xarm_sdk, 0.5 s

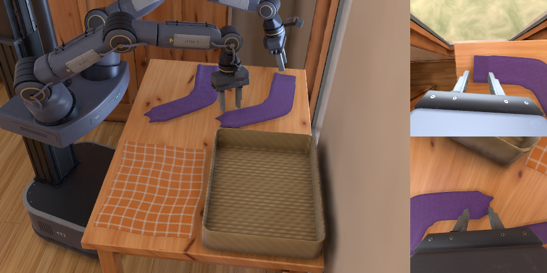R 634 20 858, 10 -11 -99, -71 -70 0, 43. L 724 326 858, 33 2 -94, 14 -99 2, 44. Base. Camera 980 -1068 1742, -27 69 -67, 93 38 1
right.set_servo_cartesian([633.7, 20.2, 857.6, 179.8, -8.6, -45.3])
right.set_gripper_position(335)
left.set_servo_cartesian([724.3, 325.7, 857.7, 178.7, -19.2, 8.2])
left.set_gripper_position(339)
base.move(0.0, 0.0, 0.0)

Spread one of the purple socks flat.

right.set_servo_cartesian([641.6, 20.2, 843.2, 180.1, -8.8, -46.8])
left.set_servo_cartesian([737.4, 322.0, 844.2, 178.3, -20.0, 8.5])
base.move(0.0, -0.1, 0.0)
